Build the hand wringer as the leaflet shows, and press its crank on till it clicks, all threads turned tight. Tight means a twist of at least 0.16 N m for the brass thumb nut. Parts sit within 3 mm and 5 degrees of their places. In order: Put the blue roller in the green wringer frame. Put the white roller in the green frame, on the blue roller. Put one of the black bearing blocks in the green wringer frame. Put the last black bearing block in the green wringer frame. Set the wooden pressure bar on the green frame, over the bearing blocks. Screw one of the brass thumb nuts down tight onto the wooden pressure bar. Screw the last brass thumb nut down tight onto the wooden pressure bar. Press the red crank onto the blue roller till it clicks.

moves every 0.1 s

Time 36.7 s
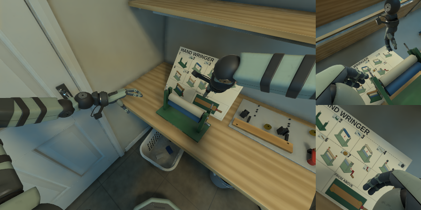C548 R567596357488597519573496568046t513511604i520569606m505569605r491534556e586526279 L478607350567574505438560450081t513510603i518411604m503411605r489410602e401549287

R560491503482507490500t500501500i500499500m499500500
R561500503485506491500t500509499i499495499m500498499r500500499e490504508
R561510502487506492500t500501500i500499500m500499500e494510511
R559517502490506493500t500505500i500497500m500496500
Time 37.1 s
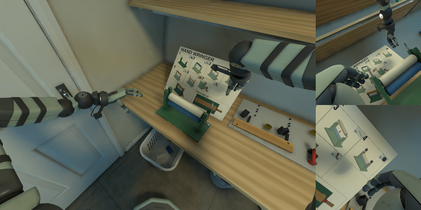C548 R592596358501600498579501562039t513515604i520565605m505568605r491534555e583526280 L477606350567574505438560450081t513510603i518411604m503411605r489410602e401549287

R557525502492506494500t500496501i500501501m500499501
R555530503493505494500i500501500r500500501
R552534503494505495500
R549537503495504496500
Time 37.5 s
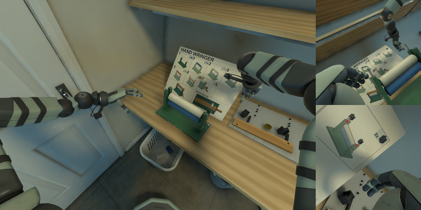C548 R614610359507599487583501556042t513512605i520566605m505567606r491534556e585537287 L477606350567574505438560450081t513510603i518411604m503411605r489410602e401549287

R542536504496504497500
R535534505497504497500
R526528505498503497500
R518522505499502498500
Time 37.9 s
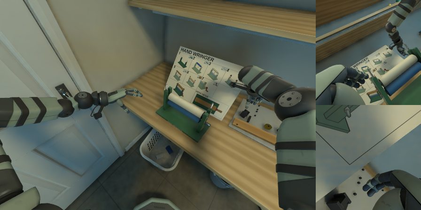C548 R628623361510598482586501551042t513512605i520566605m505567606r491534556e585551294 L477606350567574505438560450081t513510603i518411604m503411605r489410602e401549286

R509512503
hold
hold
R500499497
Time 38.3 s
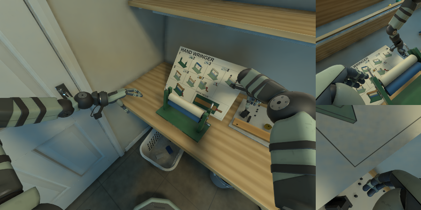C548 R630625362510598482586500551042t513512605i520566605m505567606r491534556e584556296 L477606350567574505438560450081t513510603i518411604m503411605r489410602e401549287

R500501497
R500509497
R500518496500499499500
R501523495
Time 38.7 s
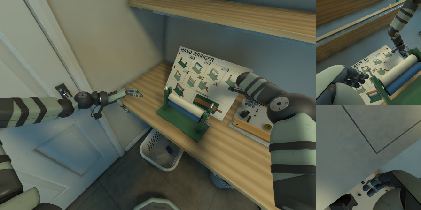C548 R630630362511598482586500552042t513512605i520566605m505567606r491534556e585557296 L477606350567574505438560450081t513510603i518411604m503411605r489410602e401549287

R501522496
R501518496
R501512497
R500506497
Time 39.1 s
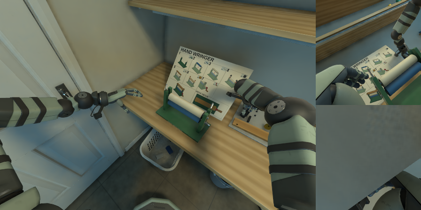C548 R630637361511598482586500552042t513512605i520566605m505567606r491534556e586561296 L477606350567574505438560450081t513510603i518411604m503411605r489410602e401549287

hold
R500499498
hold
R500497498
R500485500
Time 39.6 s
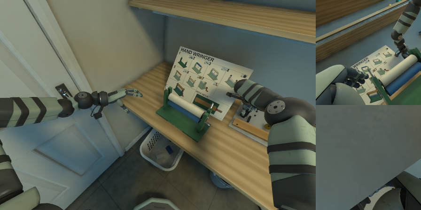C548 R630637361511598482586499552042t513512605i520566605m505567606r491534556e586561296 L477606350567574505438560450081t513510603i518411604m503411605r489410602e401549287

R499473501
R498469501
R497474500
R499484499
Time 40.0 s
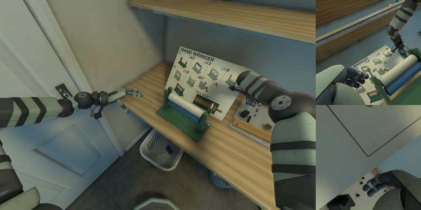C548 R630626362511598482586499552042t513512605i520566605m505567606r491534556e585555296 L477606350567574505438560450081t513510603i518411604m503411605r489410602e401549287

R500494499
hold
hold
hold
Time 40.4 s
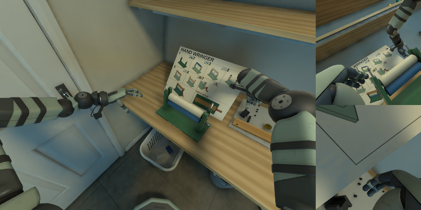C548 R629625362511598482586499552042t513512605i520566605m505567606r491534556e584555295 L477606350567574505438560450081t513510603i518411604m503411605r489410602e401549287

hold
R500500497
R499500497
hold
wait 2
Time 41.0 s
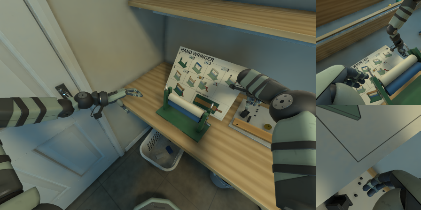C548 R629625362511598482586500552042t513512605i520566605m505567606r491534556e585554295 L477606350567574505438560450081t513510603i518411604m503411605r489410602e401549287

R501509498
R502518497500499500500
R502524496
R502523496
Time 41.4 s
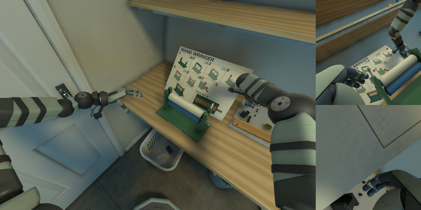C548 R630631361512598482585500552042t513512605i520566605m505567606r491534556e586557296 L477606350567574505438560450081t513510603i518411604m503411605r489410602e401549287

R501518497
R501512497
R500506497
hold
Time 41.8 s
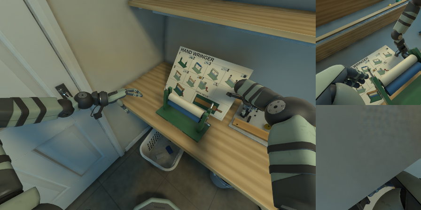C548 R630637361512598482585500552042t513512605i520566605m505567606r491534556e586561296 L477606350567574505438560450081t513510603i518411604m503411605r489410602e401549286

hold
hold
hold
R500500499500501500500t500502500i500498500m500498500
R500501499500502500500t500505500i500495500m500495500
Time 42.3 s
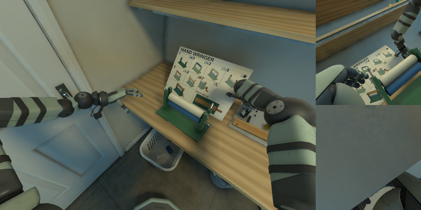C548 R630637361511598482586500552041t513513605i520566605m505566606r491534556e586561296 L477606350567574505438560450081t513510603i518411604m503411605r489410602e401549287

R500501499m500495500
Rt500505500i500495500m500494500
Rt500505500i500495500m500494500
R500499498t500505500i500495500m500494500
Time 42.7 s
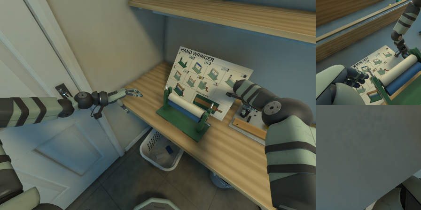C548 R630638361511598482586500551028t513518605i520559605m505559606r491534556e585562297 L477606350567574505438560450081t513510603i518411604m503411605r489410602e401549287

Rt500505500i500495500m500494500
Rt500506500i500495500m500494500
Rt500502499i500499500m500498499
Rt501511497i499496499m500496498r500500499
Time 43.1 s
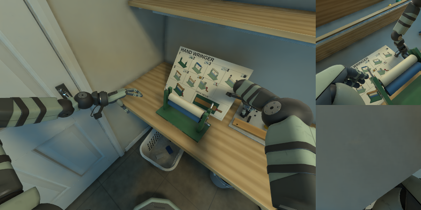C548 R630638361511598482586500551024t513519605i520556606m505556606r491534556e585562297 L477606350567574505438560450081t513510603i518411604m503411605r489410602e401549287

Rt501519494i499493497m500492496r500500497
R500497498t502524492i499490496m500489495
R500488498t502522493
R500477498i499489497r500500498
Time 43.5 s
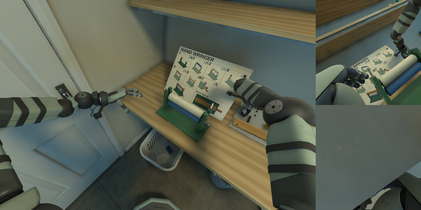C548 R630635361511598482586500551022t513521604i520556605m506556605r491534553e585561296 L477606350567574505438560450081t513510603i518411604m503411605r489410602e401549286

R498466497501495500500m499489496r500500498
R493459495501488500500r500500498
R481456491501481500500t502522493r500500498e518453474
R467458487500476500500e517453468
